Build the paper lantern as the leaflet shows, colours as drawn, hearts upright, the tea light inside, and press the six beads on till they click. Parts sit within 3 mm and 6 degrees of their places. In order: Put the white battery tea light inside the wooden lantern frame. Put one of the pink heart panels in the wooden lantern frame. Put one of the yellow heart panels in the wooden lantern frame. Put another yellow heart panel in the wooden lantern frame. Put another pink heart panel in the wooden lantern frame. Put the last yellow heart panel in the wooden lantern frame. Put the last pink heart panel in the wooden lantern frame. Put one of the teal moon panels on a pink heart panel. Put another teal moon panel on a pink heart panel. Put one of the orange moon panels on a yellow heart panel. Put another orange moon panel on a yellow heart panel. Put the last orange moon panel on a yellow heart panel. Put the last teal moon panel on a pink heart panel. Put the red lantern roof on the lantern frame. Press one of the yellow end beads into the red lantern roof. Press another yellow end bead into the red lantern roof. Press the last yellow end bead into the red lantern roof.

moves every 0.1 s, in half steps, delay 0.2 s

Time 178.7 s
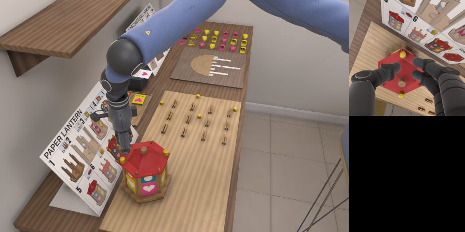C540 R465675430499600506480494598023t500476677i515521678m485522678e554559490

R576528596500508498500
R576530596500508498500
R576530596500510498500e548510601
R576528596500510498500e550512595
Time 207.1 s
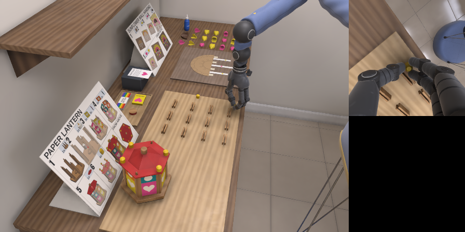C540 R577717538503600495556494418005t500486676i515513678m485514678e661597596

R430436432500486498500e402448476
R413452415502482498500e378450467
R413466411500482498500e375462459
R413468411500482500500e381462453
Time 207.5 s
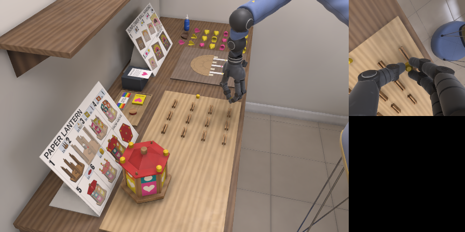C540 R564703525504600496563494423005t500486676i515513678m485514678e643587591

R413468413500480502500
R408466409498480502500
R408468409498482500500e392476438
R408468409500482500500e394472430
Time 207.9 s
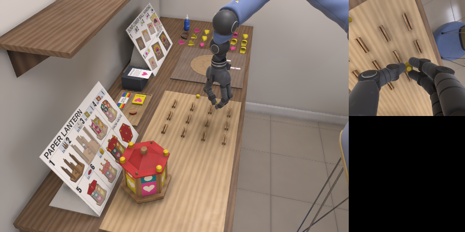C540 R544697506505600496574494433005t500486676i515513678m485514678e617579578

R408468409500482502500e399474426
R411468411498482502500e407480423
R411468411498480500500e411482421
R411470411500480500500e413482413
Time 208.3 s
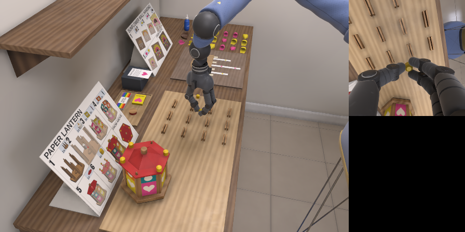C540 R524691487506600497582493444005t500486676i515513678m485514678e594572561

R408468409500482502500e419484411
R408468409500482502500e424486408
R410468409500482502500e426488402
R411470411500482502500e430490398
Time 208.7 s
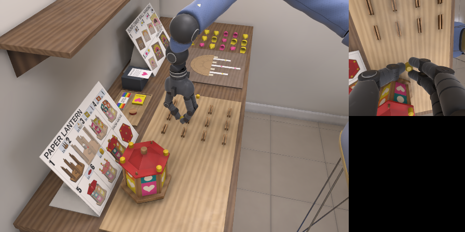C540 R504684467507600497590492456005t500486676i515513678m485514678e575568540

R413474413498482502500e436488394
R428492426498484502500e448480397
R444510441500488502500e461486414
R470526468e473508452
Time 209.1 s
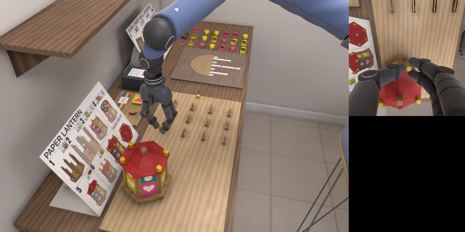C540 R486680449508600497595492469005t500486676i515513678m485514678e562563517

R489534489
R500524502
hold
hold
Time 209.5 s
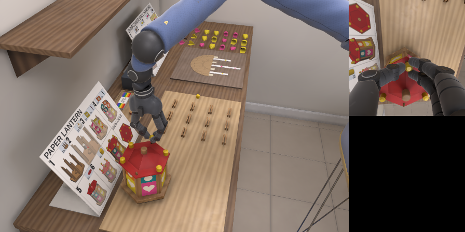C540 R481686445508600498595492471005t500486676i515513678m485514678e558565511

hold
hold
hold
R500502498498498502500
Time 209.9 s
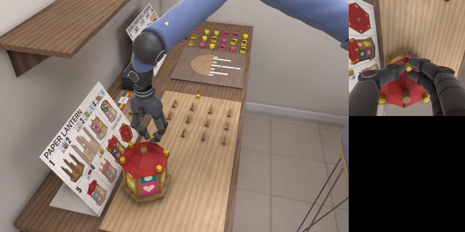C540 R481686445507600498595493471005t500486676i515513678m485514678e558565511

R498506498496498504500
R500508500498500504500
R502508498
R502510496
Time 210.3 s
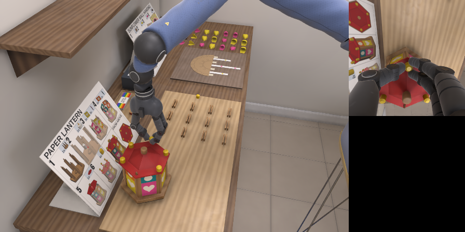C540 R481688445505600496596494472005t500486676i515513678m485514678e559566513

R502512496
R502510498
R502508498
hold
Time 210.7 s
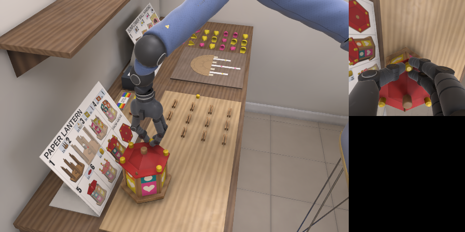C540 R481690445505600496596494472005t500486676i515513678m485514678e558568513

hold
R502502498
R502498498t500506498i500494498m500494498
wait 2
Rt500503499i500497499m500497499
Rt500500499i500499500m500500501
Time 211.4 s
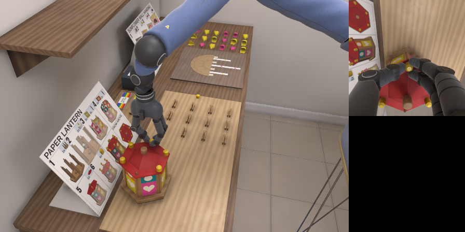C540 R481690445505600496596494472006t500486676i515514678m485514678e558568513

Rt500498500i500502500m500502500
Rt500497500i500503500m500503500
Rt500496500i500504500m500504499
Rt500493500i500507500m500507500
Rt500491501i500507500m500506500
Rt500492501i500504500m500504500
Rt500493501m500501500
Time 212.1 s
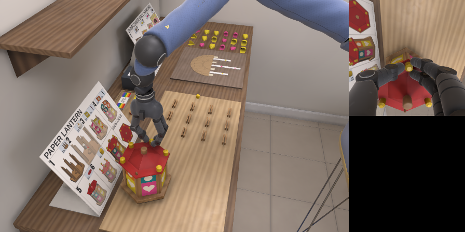C540 R481690445505600496596494472016t500481675i515519678m485519678e558568513

hold
R502486498t500496501
R502464498
R506444506t500501500
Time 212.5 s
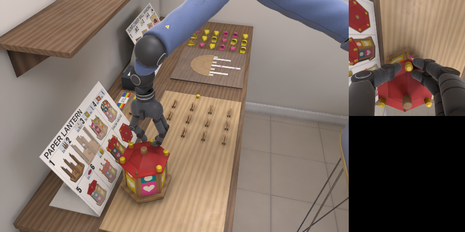C540 R481690445505600496596494472024t500475676i515522678m485522678e559568513

R513438519t500503500
R525456549
R539490582e540490564
R550518607t500501500e547504581
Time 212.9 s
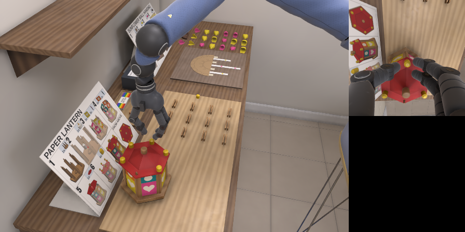C540 R483679449504600496596495472024t500475677i515522678m485522678e564561519

R553532615e549514585
R555536613502498498500
R555536613
R555536613
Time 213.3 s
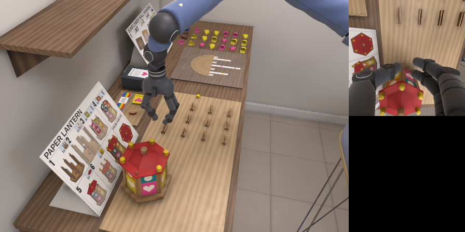C540 R493684472505600496596495472023t500477677i515522678m485522678e575562537

R555536615e563520576
R557536615e564518570
R555534613e564522566
R555534615e564526564
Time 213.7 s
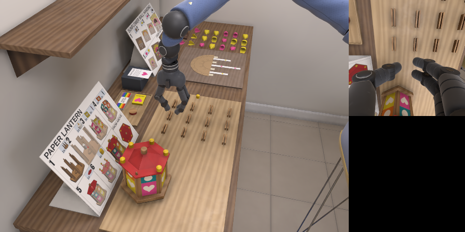C540 R504692498505600497596494472023t500477677i515522678m485522678e589566555

R553534615e564526560
R553536613e568546564
R555536613e570558564
R555536615
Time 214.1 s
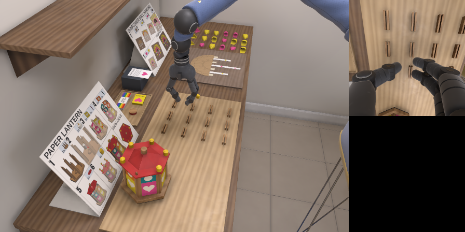C540 R516701524505600497596494472023t500477677i515522678m485522678e605573570

R555534615
R553536611
R548536601502498500500
R537538578e538546526
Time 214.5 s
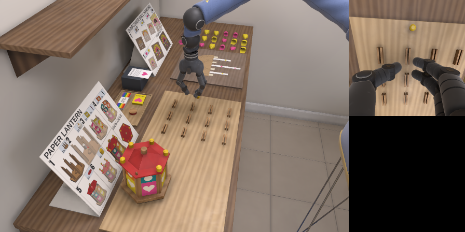C540 R527709550505600497596494472023t500477677i515522678m485522678e621581581

R522538541e515544515
R509530514e496530504
hold
R502500498502500500500
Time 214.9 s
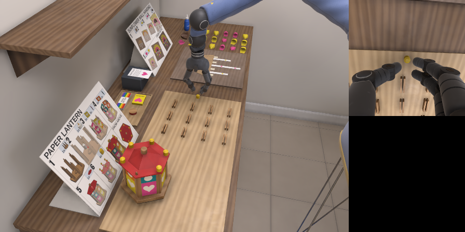C540 R534718564506600497596494473023t500477677i515522678m485522678e626588585

hold
hold
hold
R500510496
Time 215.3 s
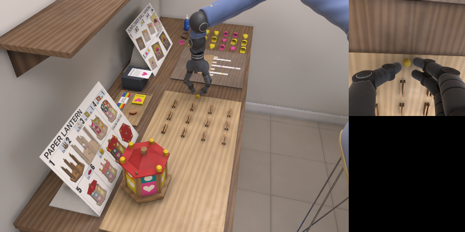C540 R534719564506600498596494473023t500477677i515522678m485522678e627588585

R500526496502502500500
R502532496
R502528496
R500514498
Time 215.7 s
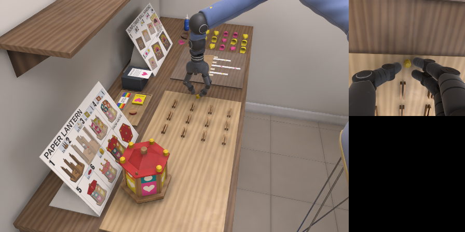C540 R534723564506600499596494472023t500477677i515522678m485522678e625591585

hold
R504502498
hold
Rt500502501i500496500m500497500
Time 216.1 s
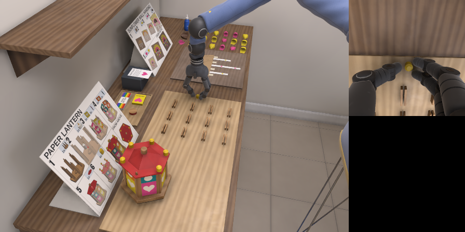C540 R533726564506600499596494472021t500478676i515522678m485522678e625592585

Rt500503501i500495500m500496500
Rt500504500m500496500
Rt500505500i500495500m500496500
Rt500505500i500495500m500496500
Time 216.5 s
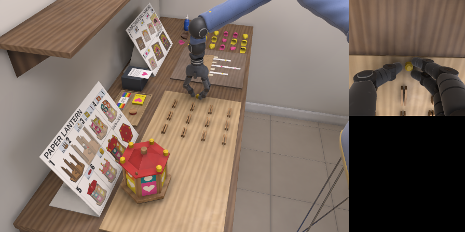C540 R533726564505600499596495472016t500480677i515518678m485518678e625592585

Rt500504500i500495500m500496500
Rt500504500i500495500m500496500
Rt500500501i500495500m500495500
Rt500501500i500499500m500499500
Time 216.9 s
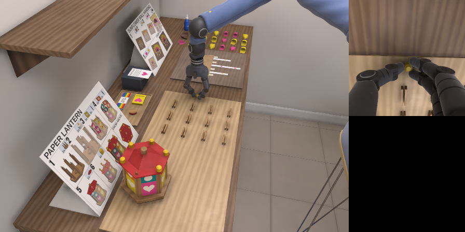C540 R533726564505600499596495472008t500483677i515513678m485515678e625592585

Rt500504499i500498499m500498499
Rt500507497i500496498m500497498
Rt500508496i500495497m500495497
Rt500508497i500494498m500495498
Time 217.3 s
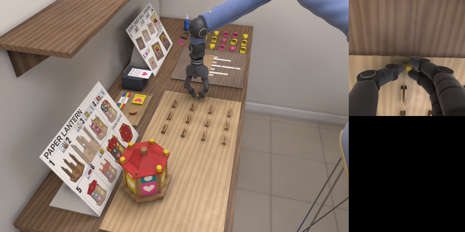C540 R533726564505600499596495472007t500484677i515512678m485513678e625592585

R504498498
R504478498m500494498
R502456492i500497499
R490430469e494470492
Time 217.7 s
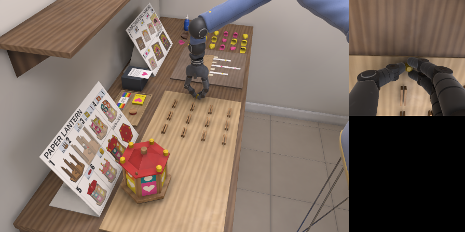C540 R534725564506600499596494472003t500486676i515509677m485514678e625591585

R476418441t500504499i500501500m500495499e477462483
R465428414m500494498e454466473
R458448394t500505498i500500499e438476466
R453460389i500498499m500493497e430482460
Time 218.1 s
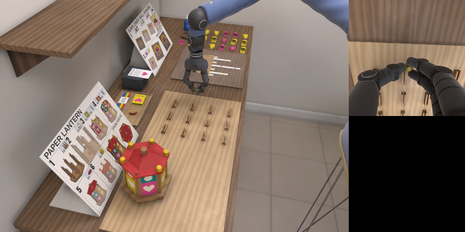C540 R529710553505600499596495472003t500486676i515509677m485514678e621584582

R453464387i500499500e429484458
R455464386t500503499m500494498e429482454
R455462384
R455464384498500498500i500499500
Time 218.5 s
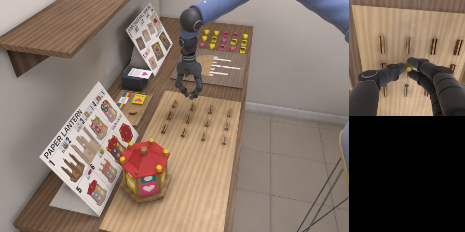C540 R519702529506600499596494472003t500486676i515510677m485514678e606579573

R455466386t500504498
R453466387t500505498m500495498e430486440
R453466385e430464426
R455464382i500498499e431454418
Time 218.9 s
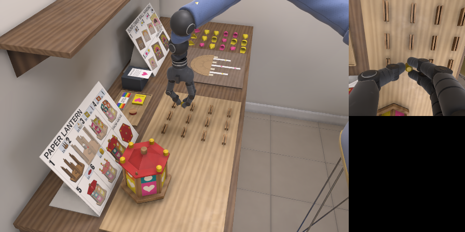C540 R509695504507600498596493472004t500486676i515510678m485514678e591575560

R455462384t500506498m500494498e435466420
R455464384e439482423
R453466387e439492421
R455466386498502500500e441494417
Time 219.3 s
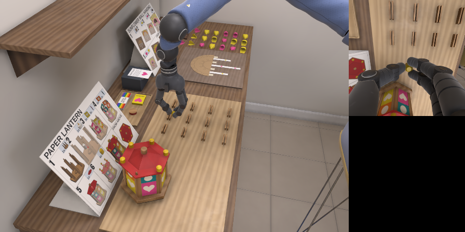C540 R499688478507600498596493472003t500486676i515510677m485514678e576567541

R453464385e445486411
R455466384e450466395
R455464384e454468393
R455464384e454486395
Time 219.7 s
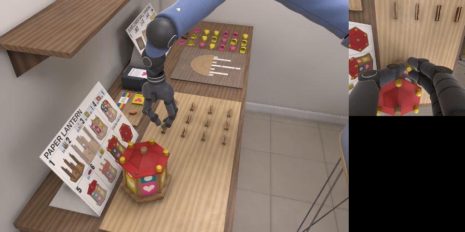C540 R488681454507600497596492472003t500486676i515510678m485514678e565561521

R453466387
R453470389
R458478392500500500500
R462496402
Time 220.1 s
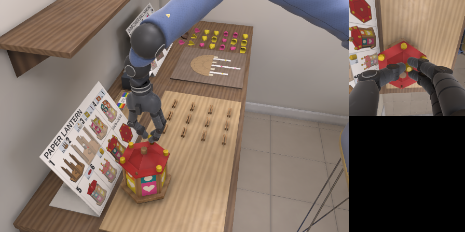C540 R478674429507600497596492472003t500486676i515510678m485514678e556559498

R469514414
R478536439e474534439
R486550465e480538465
R495552484e483540485
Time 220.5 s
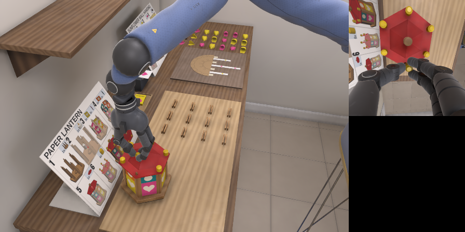C540 R471677411508600498596492472003t500486676i515510678m485514678e550563479

R500542494e488534497
R502520498e494520502
R504506498e498510502
hold
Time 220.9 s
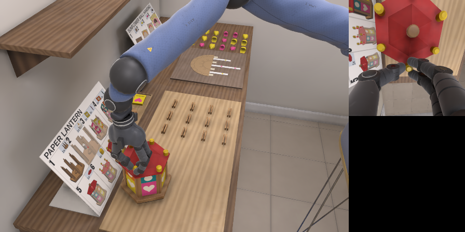C540 R470686409508600497596492472003t500486676i515510678m485514678e547569478

hold
R502500500502502502500t500506497m500493497
R502504500504502506500
R502508498
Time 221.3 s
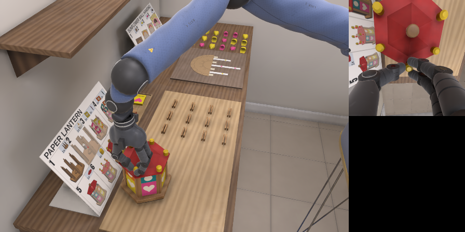C540 R470686409507600498596493471003t500486676i515510678m485514678e548569478

R504510498
R504512498
R502510498
R502508498
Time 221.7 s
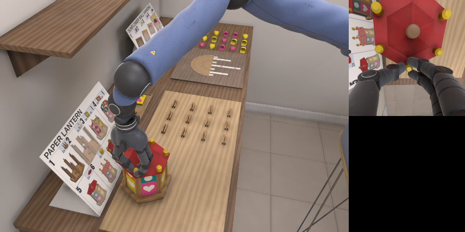C540 R470689409505600499596495471003t500486676i515510677m485514678e547570479

R502506498
R502504498
hold
R502500498
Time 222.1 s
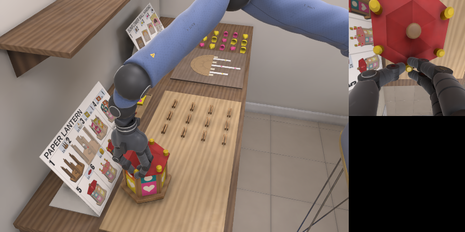C540 R470690409505600499596495471003t500486676i515510677m485513677e547571479

R502496498
hold
hold
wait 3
R504496498
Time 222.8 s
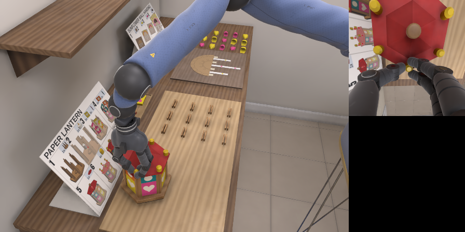C540 R471690409505600499596495471003t500486676i515510677m485514678e547570479

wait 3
Rt500503499i500499500m500496499
Rt500501500i500499500m500499500
Rt500498500i500502500m500502500
Rt500497500i500503500m500503500
Rt500496500i500505500m500504500
Rt500492500i500512500m500508500
Rt500489500i500518500m500514500
